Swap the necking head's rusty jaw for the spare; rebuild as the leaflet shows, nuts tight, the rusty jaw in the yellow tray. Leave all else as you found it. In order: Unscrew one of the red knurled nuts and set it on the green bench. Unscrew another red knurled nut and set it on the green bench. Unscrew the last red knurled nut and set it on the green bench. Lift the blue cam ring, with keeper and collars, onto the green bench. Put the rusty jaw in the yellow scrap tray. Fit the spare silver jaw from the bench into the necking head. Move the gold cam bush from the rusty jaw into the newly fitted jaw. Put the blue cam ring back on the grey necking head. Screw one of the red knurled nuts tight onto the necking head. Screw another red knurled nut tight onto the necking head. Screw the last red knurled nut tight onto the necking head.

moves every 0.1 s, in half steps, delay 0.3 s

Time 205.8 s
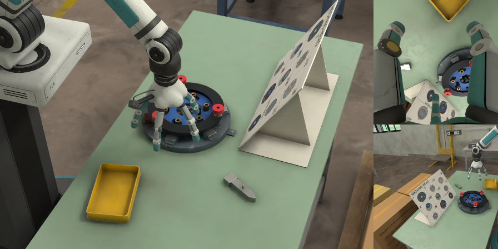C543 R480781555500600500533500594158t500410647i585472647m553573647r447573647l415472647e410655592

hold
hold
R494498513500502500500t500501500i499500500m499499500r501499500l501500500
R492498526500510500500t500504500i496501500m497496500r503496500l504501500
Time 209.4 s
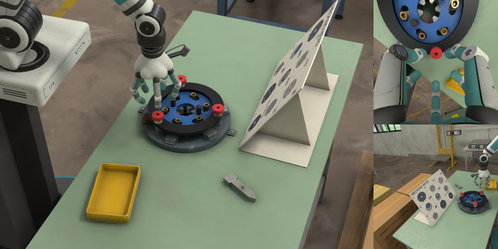C543 R471787590500600500454500411065t500459647i539487647m524533647r476533647l462488646e402651604

hold
R497496499
hold
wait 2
R497510497500530500500t500504500i497501500m498497500r502497500l503501500
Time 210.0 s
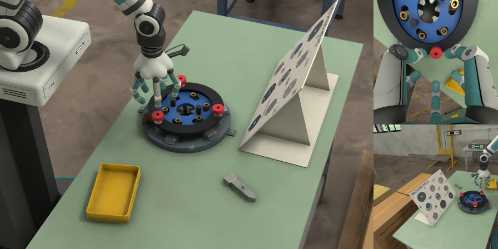C543 R471786590500600500454500411065t500459647i539487647m524533647r476533647l462488646e401651604

R497520497500562500500t500505500i494502500m497496500r503496500l505501500
R499526498500572500500t500505500i495502500m497496500r503496500
R500530500500570500500t500505500i495502500m497496500r503496500l505501500
R500528500500570500500t500505500i495502500m497496500r503496500l505502500
R499526498500572500500t500501500i499500500m500499500r500499500l501500500
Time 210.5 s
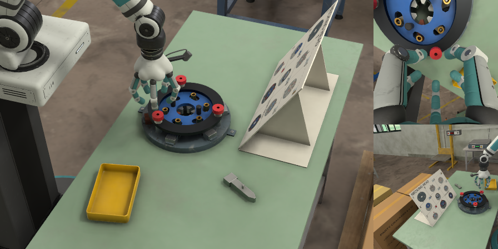C543 R471789590500600500435500424060t500462647i537488647m522531647r478531647l464488647e403652603

R499520498500572500500t500509497i488504496m493490496r507490496l512504496
R497516499500566500500t500502500i499500500m499499500r501499500l501500500
R497508499499540498500t500504498i494502498m496495498r504495498l506502498
Rt500497502i503499502m502503502r498503502l497499502
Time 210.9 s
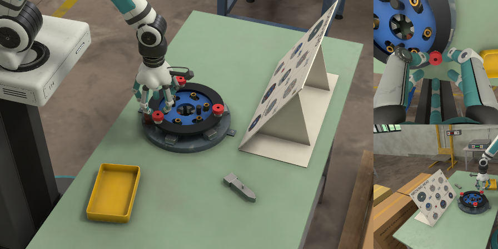C543 R472795590500600500407500463050t500467647i531490647m519527647r481527647l469490647e409654602

R497498499500502500500t500498501
hold
hold
R497516499l499500500
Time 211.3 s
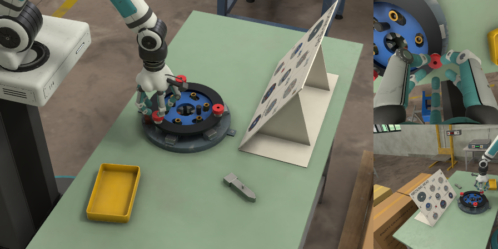C543 R472798590500600500400500501040t500471645i526491645m516523645r484523645l474491645e411654602

R497534499502498499500
R498538501
R497532499
R497518499
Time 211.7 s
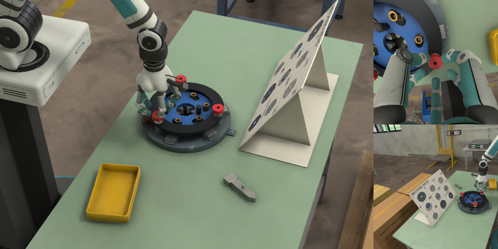C543 R472799590500600500400500501046t500469647i529491647m518525647r482525647l471490647e412655601

hold
hold
hold
hold
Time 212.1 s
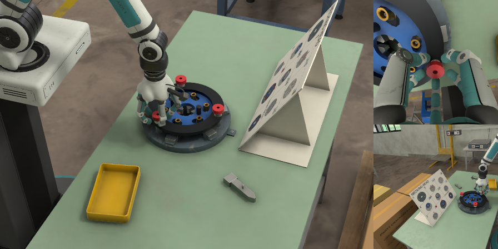C543 R472806590500600500400500500046t500469647i529491647m518525647r482525647l471491647e418658600

R497498499500498500500t500504500i496501500m498497500r502497500l503501500
R497498499500496500500t500507500i493502500m496494500r504494500l507502500
R497498499500494500500t500510500i490503500m494492500r506492500l510503500
R497498499500494500500t500510500i495502500m493491500r507491500l511504500
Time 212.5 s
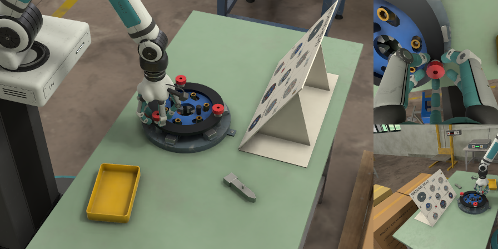C543 R472806590500600500400500500046t500469647i529491647m518525647r482525647l471491647e418658600

R497498499500494500500t500501500i494502500m497495500r504495500l505502500
R496500499500488500500t500505498i493502497m497495497r503495497l506502497
R497500499499454498500t500513493i482506490m490486490r510486490l517505490
R497500499499416498500t500521488i473509482m484478483r516479483l526509482
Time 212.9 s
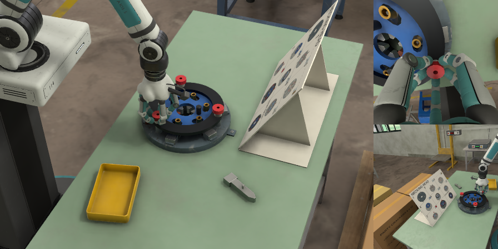C543 R472806590500600500400500496030t500477648i522493648m513519648r487518648l478493648e418658600

R497498499500400500500t500523486i471509479m482476480r518476480l529509479
R496498499500396500500t500522487i471509480l529509480
R496498499500396500500i472509481m482477481r517477481l529508481
R496496499500398500500
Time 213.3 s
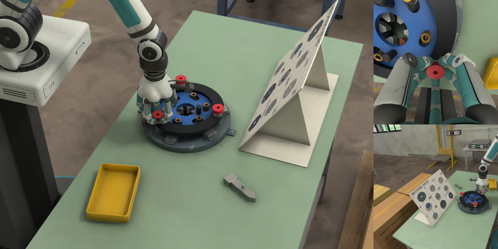C543 R472806590500600500412500453027t500478647i520493647m513517647r487517646l479494647e418658600

R496496499500396500500
R496498499500396500500
R496496499500398500500
R496496499501398502500
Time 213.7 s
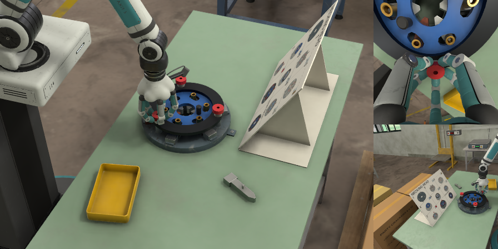C543 R472806590500600500462500407027t500479646i520494646m513517646r487517646l479494646e418658600

R496498499501396502500
R495496498500396500500i472508481l529507481
R495496498500396500500
R496496499500396500500
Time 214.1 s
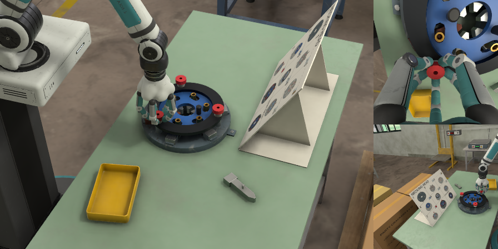C543 R472806590500600500540500408027t500479646i520494646m513517646r487517646l479494646e418658600

R495496498500398500500
R497496497500398500500
R497496499500396500500
R497496499500396500500
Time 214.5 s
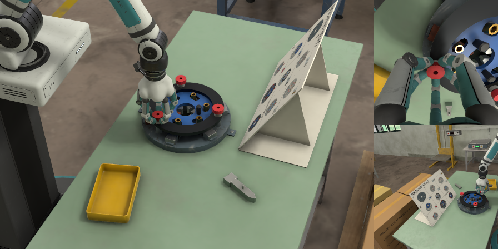C543 R472806590500600500597500474027t500479646i520494646m513517646r487517646l479494646e418658600

R497496497500396500500
R497496497500396500500m481478481r518477481l529506481
R497496499500398500500
R497496499500398500500
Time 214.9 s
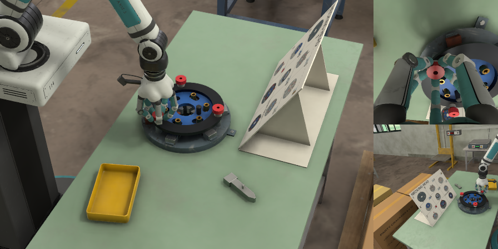C543 R472806590500600500586500551027t500479646i520494646m513517646r487517646l479494646e418658600

R497496499500396500500
R497496499500396500500
R497496499499396498500
R497496499499396498500
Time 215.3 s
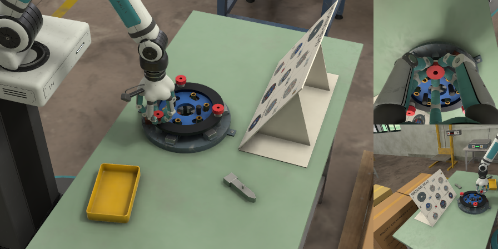C543 R472806590500600500534500594027t500479646i520494646m512517646r487517646l479493646e418658600

R497496499500398500500
R497496499500398500500
R497496499500396500500
R497496499500424500500
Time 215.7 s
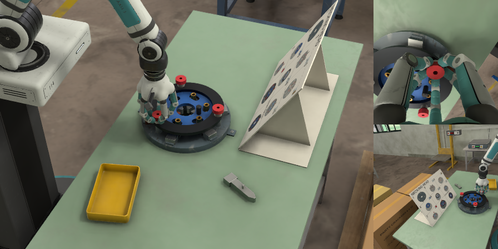C543 R472806590500600500448500585027t500479646i520494646m512517646r487517646l479493646e418657600

R497496499500468500500
hold
hold
R497496499500500500500i472507481
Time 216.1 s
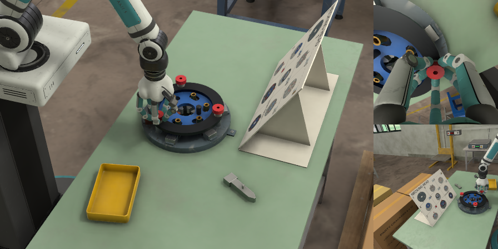C543 R472806590500600500407500538027t500479646i520494646m512517646r487517646l479493646e418658600

Rt500520488i473506482m483478482r518478482l528506482
Rt500510495i486503493m491489493r509489493l514503493
R497496499500504500500t500499500i500501500m499500500r500499500l501500500
R497498499500506500500i501500500m500501500r500501500l499500500
R497498499502506499500m500501500
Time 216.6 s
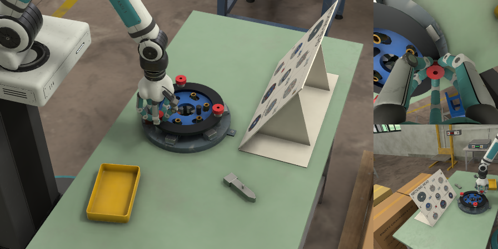C543 R472806590500600500407500537027t500478646i520493646m512517646r487517646l479493646e418658600

R497498499502506499500t500500499i500500499m500500499r500500499l500500499
R497498499500506500500t500499499i501500499m500501499r499501499l499499499
R497498499500532500500t500496499i505499499m502504499r497504499l496498499
R497498499500572500500t500495500i506499500m503504500
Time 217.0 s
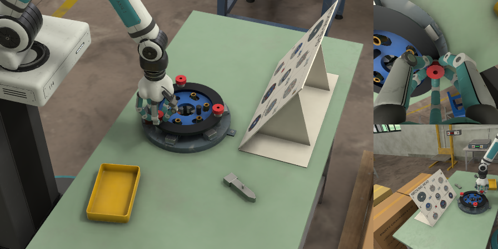C543 R472806590500600500409500541031t500476647i522493647m514519647r486519647l477493647e418658600

R497498499500596500500t500497500i504499500r498503500l497499500
R497498499500602500500
R497498499500602500500
R497498499500604500500
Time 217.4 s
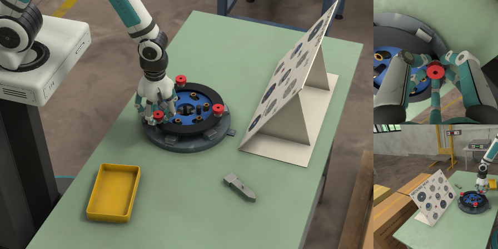C543 R472806590500600500430500572039t500472646i526492646m516522646r484522646l474491646e418658600

R497498499500604500500
R497498499500602500500
R497498499500602500500
R497498499500604500500
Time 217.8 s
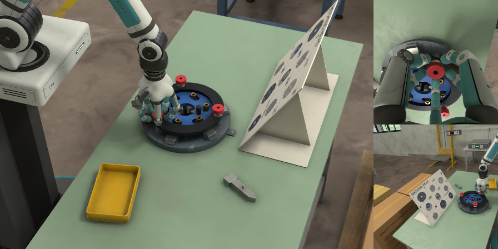C543 R472806590500600500502500600040t500472646i527492646m517523646r483523646l473491646e418657600

R497498499500604500500
R498500501500604500500
R498500501500604500500
R497498499500602500500
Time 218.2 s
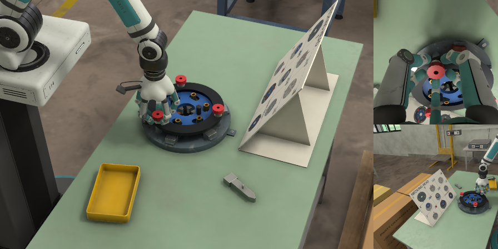C543 R472806590500600500573500569041t500472646i527492646m517523646r483523646l473491646e418657600

R497498499502602499500
R497498499502604499500
R497498499500604500500
R497498499500604500500
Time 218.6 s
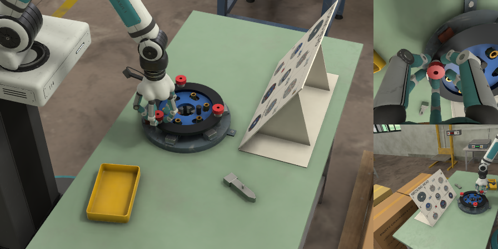C543 R472806590500600500600500497041t500472646i527492646m517523646r483523646l473491646e418658600

R497498499500604500500
R497498499500602500500
R497498499500602500500
R497498499500604500500
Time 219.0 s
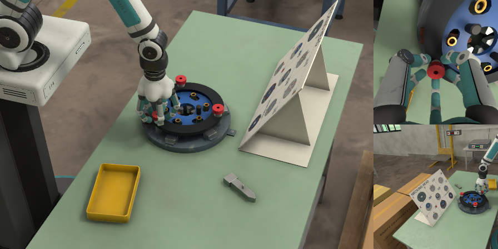C543 R472806590500600500567500426041t500472646i527492646m517523646r483523646l473491646e418658600

R497498499500604500500
R497498499500602500500
R497498499499602498500
R497498499499604498500
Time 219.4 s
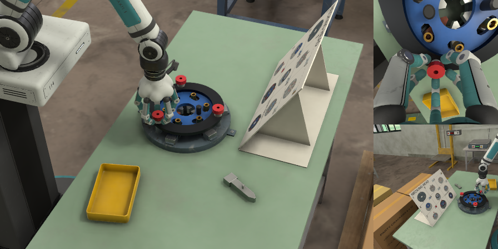C543 R472806590500600500494500400041t500472646i527492646m517523646r483523646l473491646e418658600

R497498499500604500500
R497498499500604500500
R497500499500604500500
R497500499500590500500
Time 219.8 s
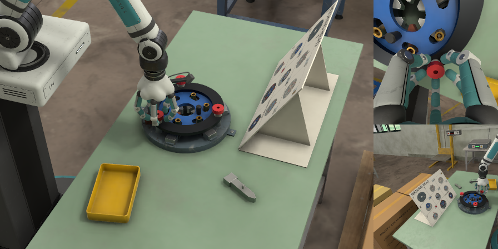C543 R472806590500600500425500434041t500472646i527492646m517523646r483523646l473491646e418657600

R497498499500550500500
hold
hold
hold
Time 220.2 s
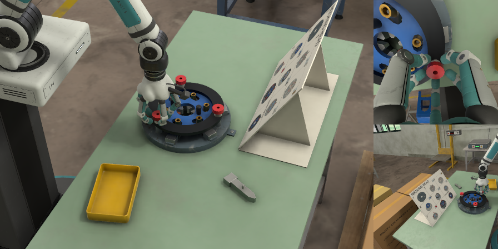C543 R472806590500600500400500498041t500472646i527492646m517523646r483523646l473491646e418658600

R497498499499490498500t500503500i497501500m498497500r502498500l503501500
R497498499499454498500t500507500i493502500m496494500r504495500l506502500
R497498499500416500500t500510500i490503500m494492500r506492500l509503500
R497498499500400500500t500501500i498500499m498498499r501498499l502501499
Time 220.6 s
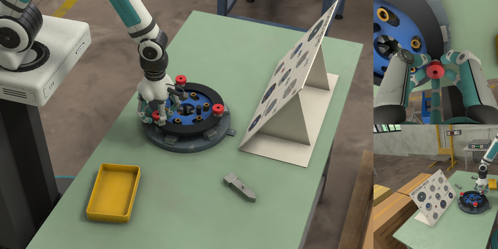C543 R472806590500600500400500500041t500472646i527492646m517523646r483523646l473491646e418658600

R496498499500398500500t500503498i495501497m497496497r503496497l505502497
R496500499500398500500t500507495i490503493m494491493r507491493l511503493
R497498499500398500500t500509495i488504493m493490493r508490493l512504493
R497496499500398500500r507491494l511504494
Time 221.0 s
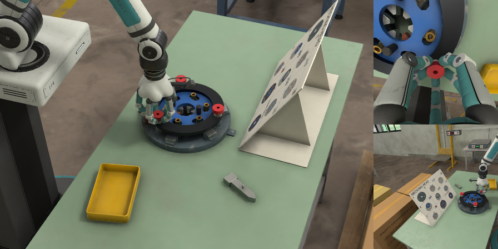C543 R472806590500600500419500441031t500476647i522493647m513519647r486519647l477493647e418657600

R497496499500398500500
R496496499500398500500
R496496499500398500500i489502495
R497496499500398500500
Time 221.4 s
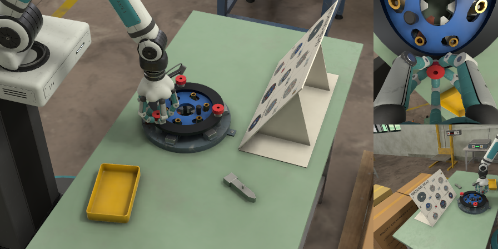C543 R472806590500600500485500401028t500477645i521494645m513517645r487518645l479493645e418657600

R497496499500398500500
R496496499500398500500
R496496499500398500500
R497496499500398500500
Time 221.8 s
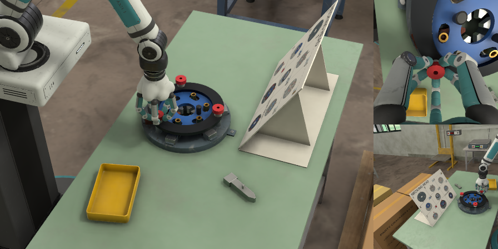C543 R472806590501600500551500414028t500478645i521494645m513518645r487518645l479493645e418657600

R497496499500398500500
R496496499500398500500
R496496499500398500500
R497496499498396501500
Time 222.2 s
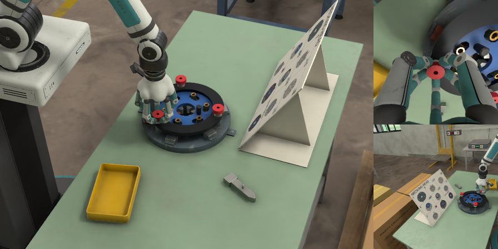C543 R472806590500600500599500485029t500478645i521494645m513518645r487518645l479493645e418657600

R497496499498396501500
R497496499500398500500
R497496499502398499500
R496496499500398500500
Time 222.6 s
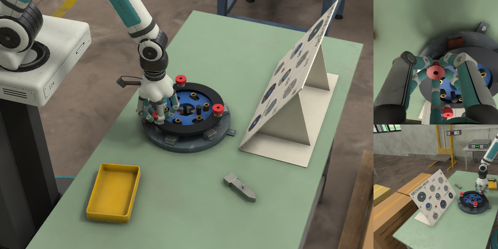C543 R472806590500600500580500560029t500478645i521494645m513518645r487518645l479493645e418657600

R497496499499398498500
R497496499499398498500
R497496499500398500500
R497496499500398500500
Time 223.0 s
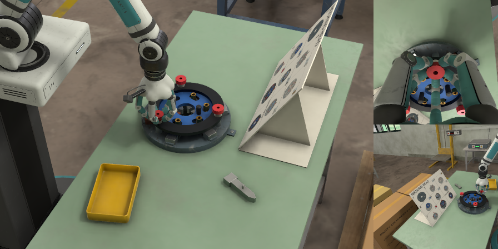C543 R472806590500600500515500599029t500478645i521494645m513518645r487518645l479493645e418658600

R497496499500398500500
R497496499500398500500
R497496499500404500500
R497496499500442500500
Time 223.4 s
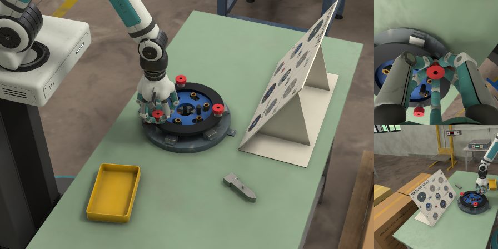C543 R472806590500600500441500581029t500478645i521494645m513518645r487518645l479493645e418657600

R497496499502480499500
Rt500506497i491501496m495493496r505492496l508503496
Rt500505498i493500497m497495498r504494498l506502498
hold
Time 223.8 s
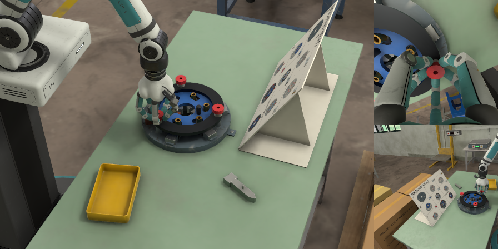C543 R472806590500600500407500537029t500477645i521494645m513518645r487518645l479493645e418658600

Rr504494497l506502497
R497496499t500505497m496495497
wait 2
R497494499499502498500t500503499i496501499m498498499r502497499l503501499
R497494499499504498500t500500501i500501500m500500501r500500501l500500501
R497496499500506500500i501500500m500501500r500501500l499500500
R497496499500506500500t500499500m500501500
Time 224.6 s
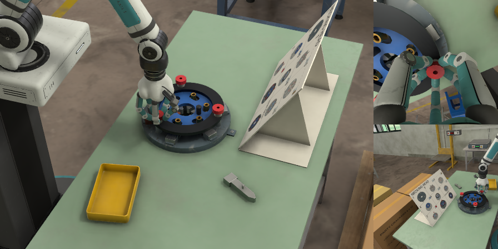C543 R472806590500600501407500537029t500477645i521493645m513518645r487518646l478493645e418657600

R497498499500506500500i501499499m501501499r499501499l499500499
R497498499500512500500t500499499
R497498499500548500500i501499500l499499500
R497498499500584500500t500499500i501500500m501501500
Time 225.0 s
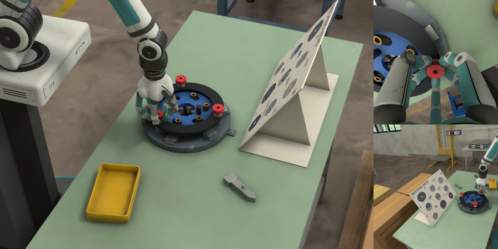C543 R472805590500600500409500541032t500475646i523493646m514519646r486520646l477492646e417657600

R497498499500600500500
R497498499500604500500m501501500r499501500
R497498499500604500500i501500500m501501500l499500500
R497498499500602500500i502500501m501502501r499502501
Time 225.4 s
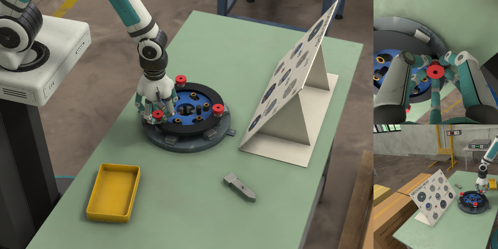C543 R472805590500600500428500570034t500474646i523492645m515520645r485520646l476492646e417657600

R497498499500602500500t500499501i502499501l498500501
R497498499500604500500t500498501
R497498499500604500500
R497498499500604500500t500499500
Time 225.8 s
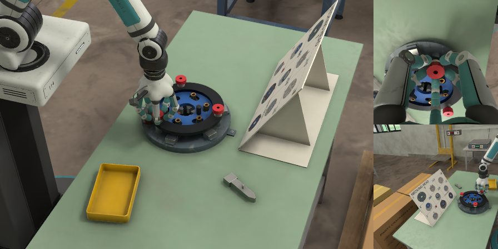C543 R472805590500600500509500600037t500474646i525492646m516521646r484521646l475492646e417657600

R498498501500604500500i501500500l499500500
R498498501502602499500
R497498499502602499500
R497498497500604500500
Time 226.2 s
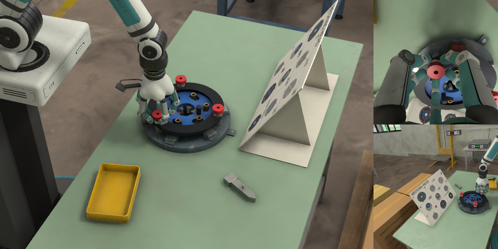C543 R472805590500600500578500562039t500472647i526491646m516522646r484522646l474492647e417657600

R497498499500604500500
R497498499500604500500
R497498499500602500500
R497500499500602500500
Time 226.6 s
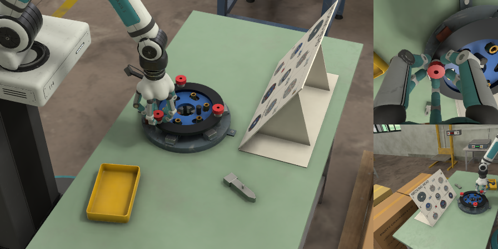C543 R472805590500600500599500488039t500472647i526491646m516522646r484522646l473492647e417657600

R497500499500604500500
R497498499500604500500
R497498499500604500500
R497498499500602500500
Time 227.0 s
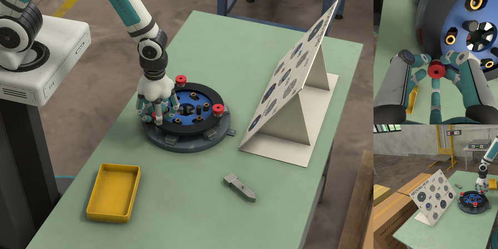C543 R472805590500600500561500421039t500472647i526491646m516522646r484522646l473492647e417657600

R497498499499602498500
R497498499499604498500
R497498499500604500500
R497498499500604500500
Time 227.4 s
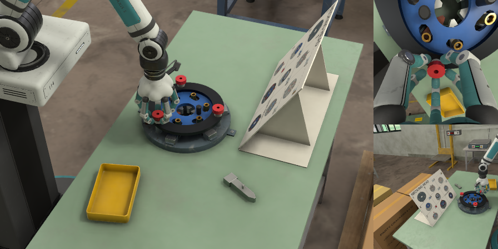C543 R472805590499600500496500400039t500472647i526491646m516522646r484522646l473492647e418657600

R497498499500602500500
R497498499502602499500
R497498499500604500500
R497498499500576500500
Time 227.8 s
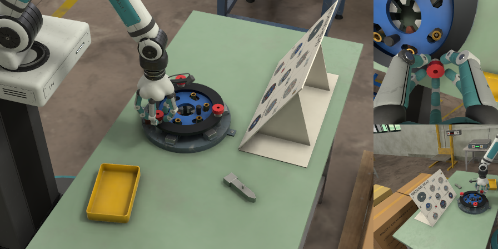C543 R472805590500600500426500433039t500472647i526491646m516522646r484522646l473492647e417657600

R498498501499532498500
hold
R497498499500500500500
Rt500501500
